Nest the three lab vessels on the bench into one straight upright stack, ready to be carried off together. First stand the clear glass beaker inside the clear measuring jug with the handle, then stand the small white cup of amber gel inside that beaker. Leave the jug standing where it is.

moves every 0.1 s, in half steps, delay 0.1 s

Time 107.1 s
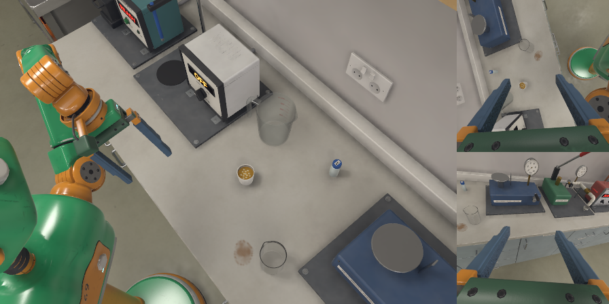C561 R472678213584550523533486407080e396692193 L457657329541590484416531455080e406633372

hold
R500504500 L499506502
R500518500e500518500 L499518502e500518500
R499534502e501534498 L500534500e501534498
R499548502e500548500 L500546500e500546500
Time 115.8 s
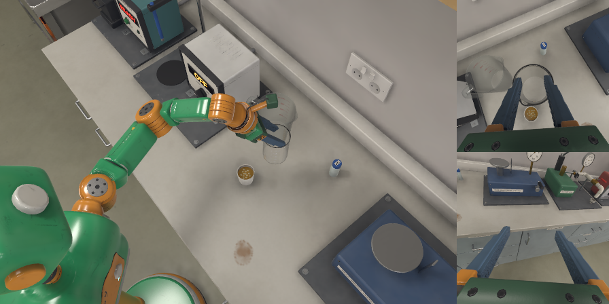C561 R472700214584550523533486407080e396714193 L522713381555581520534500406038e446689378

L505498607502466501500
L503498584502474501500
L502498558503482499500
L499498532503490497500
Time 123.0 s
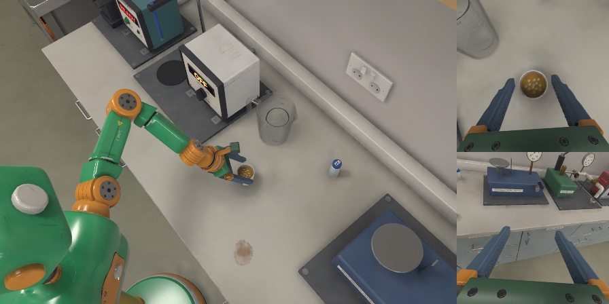C561 R472700214583550523533486407080e396714193 L500762376557581514524500403065e427685384

hold
hold
L500500500
hold
L498500499500500500497
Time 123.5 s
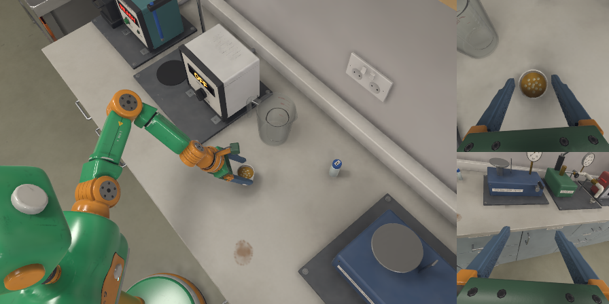C561 R472700214584550523533486407080e396714193 L500763376557581515524500403065e427685384

hold
L498500499500500500497
hold
L498498499500500500497
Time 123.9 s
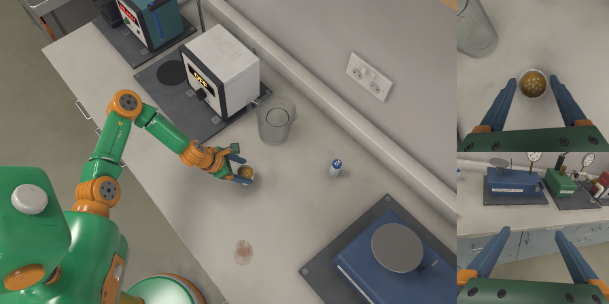C561 R472700214584550523533486407080e396714193 L500763376557581515524500403059e427686384

hold
L498500499500500500497
hold
L500500500500500500497
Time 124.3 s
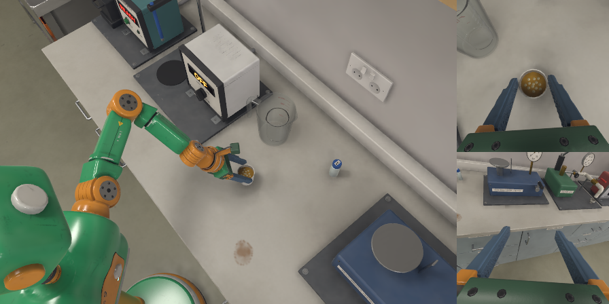C561 R472700214584550523533486407080e396714193 L499763376557581514524500403053e427685384

hold
L497498501500500500497
hold
L497484501
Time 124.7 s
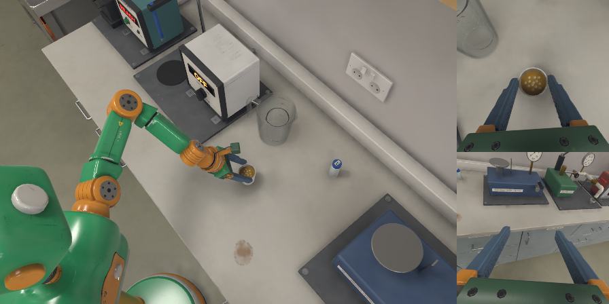C561 R472700214584550523533486407080e396714193 L500763376556581514524500403052e427686384

L501456503500498500500
L506428513500492500500
L514410526501482498500
L520400537501476498500
